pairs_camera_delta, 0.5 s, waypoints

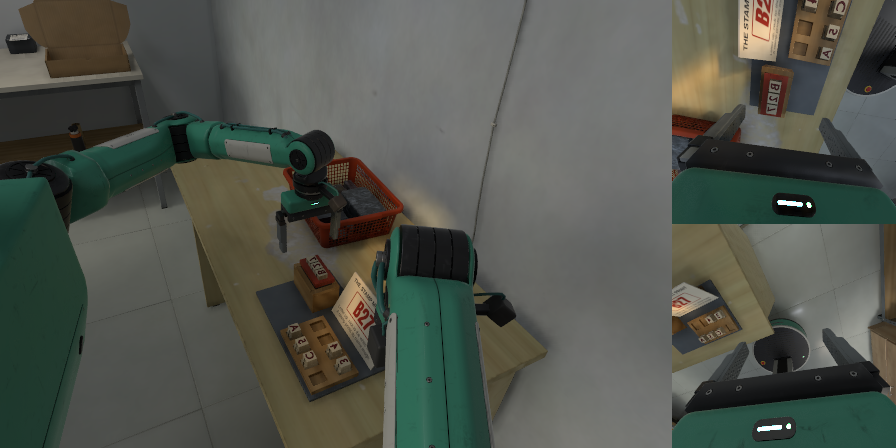R 78 206 547, -5 81 59, 24 58 -78, 110. L -59 33 961, -5 81 58, -89 23 -40, 110. Camera 780, 5 -81 -59

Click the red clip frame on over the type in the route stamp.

R: position x=+0 y=+0 z=+0 rotation rx=+0.1 ry=+0.0 rz=+0.0 | L: position x=-5 y=-9 z=-12 rotation rx=+0.1 ry=-0.1 rz=+0.1
